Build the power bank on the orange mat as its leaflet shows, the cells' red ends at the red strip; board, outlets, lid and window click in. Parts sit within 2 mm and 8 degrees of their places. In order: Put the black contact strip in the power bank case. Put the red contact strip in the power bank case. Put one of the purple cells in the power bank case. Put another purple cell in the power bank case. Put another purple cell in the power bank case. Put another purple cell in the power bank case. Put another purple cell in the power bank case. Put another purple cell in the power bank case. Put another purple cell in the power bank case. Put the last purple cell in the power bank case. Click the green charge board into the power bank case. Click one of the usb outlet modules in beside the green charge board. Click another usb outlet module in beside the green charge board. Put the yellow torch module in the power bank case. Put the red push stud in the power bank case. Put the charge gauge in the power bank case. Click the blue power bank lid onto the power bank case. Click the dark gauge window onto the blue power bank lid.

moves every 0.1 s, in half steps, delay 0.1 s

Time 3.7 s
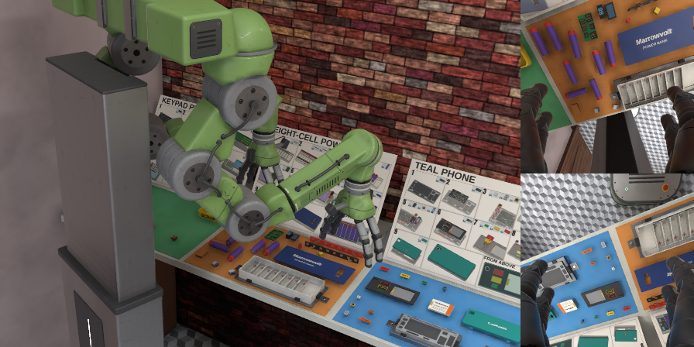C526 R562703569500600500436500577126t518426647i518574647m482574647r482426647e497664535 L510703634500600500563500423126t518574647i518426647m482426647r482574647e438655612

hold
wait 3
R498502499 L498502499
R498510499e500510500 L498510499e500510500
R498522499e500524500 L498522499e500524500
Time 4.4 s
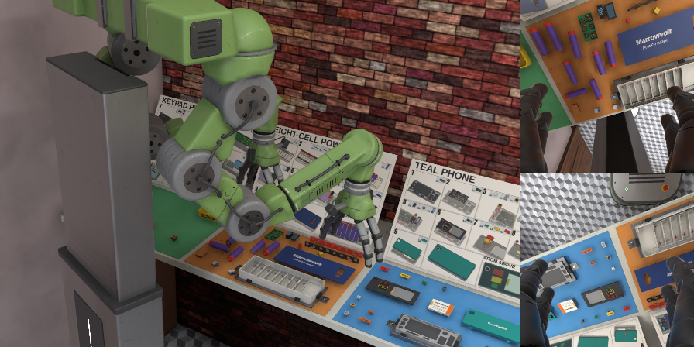C526 R562703569500600500436500577126t518426647i518574647m482574647r482426647e497664535 L510703634500600500563500423126t518574647i518426647m482426647r482574647e438655612

R498536499e500538500 L498538499e500538500
R498548499e500548500 L498550499e500546500
R498556499e500552500 L498556499e500552500
R498550499e500550500 L498550499e500550500
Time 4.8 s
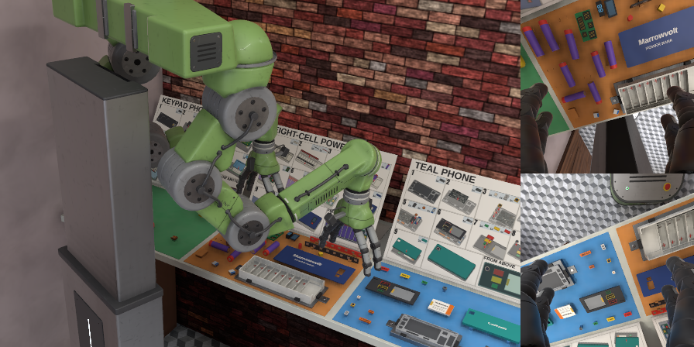C526 R562710569500600500437500577126t518426647i518574647m482574647r482426647e497671535 L510711634500600500563500423126t518574647i518426647m482426647r482574647e438662612

R498546499e500546500 L498546499e500548500
R498542499e500544500 L498542499e500544500
R498542499e500544500 L498542499e500544500
R498542499e500544500 L498542499e500544500
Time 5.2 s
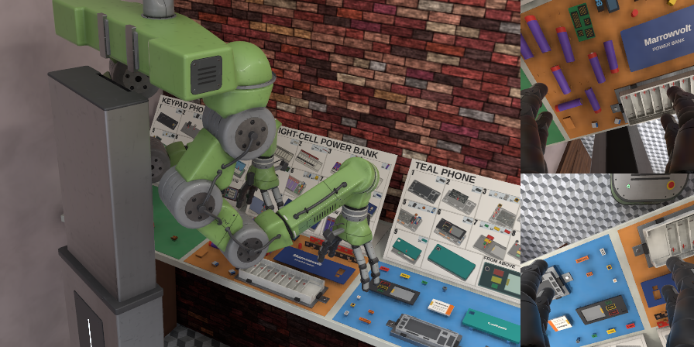C526 R562721569500600500436500577126t518426647i518574647m482574647r482426647e497681535 L510721634500600500563500423126t518574647i518426647m482426647r482574647e437672612

R498542499e500544500 L498542499e500544500
R498542499e500544500 L498542499e500544500
R498542499e500544500 L498542499e500544500
R498538499e500542500 L498538499e500542500
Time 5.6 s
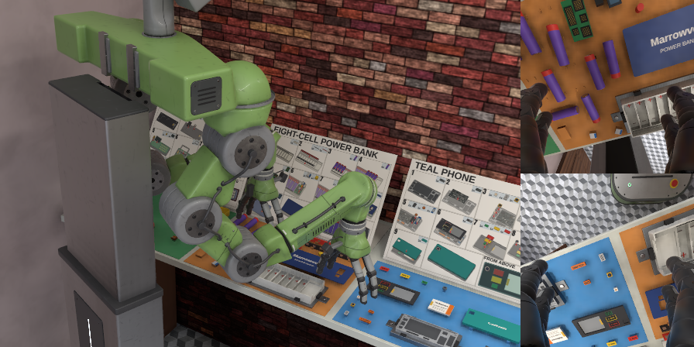C526 R562731569500600500437500577126t518426647i518574647m482574647r482426647e497692535 L510731634500600500563500423126t518574647i518426647m482426647r482574647e438684612

R498526499e502532501 L498526499e503534499
Re502516501 Le503518499
hold
hold
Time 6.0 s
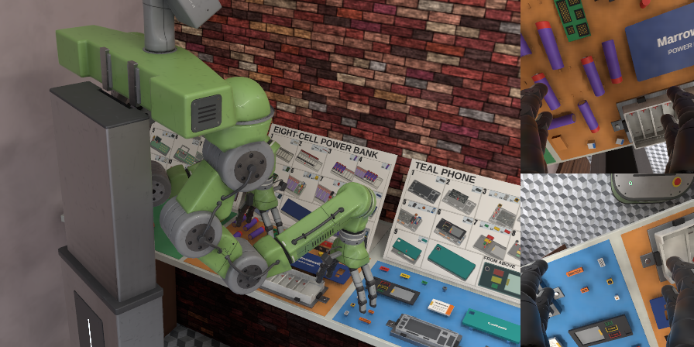C526 R562736569500600500436500577126t518426647i518574647m482574647r482426647e497696535 L510736634500600500563500423126t518574647i518426647m482426647r482574647e438688612

hold
hold
R499502506500494500500t500503500i500498500m500498500r500502500 L497498505500498500500
R499502515500486500500t500508500i500492500m500492500r500508500 L496498513500496500500
R500504527500476500500t500512500i500488500m500488500r500512500 L495496524500492500500
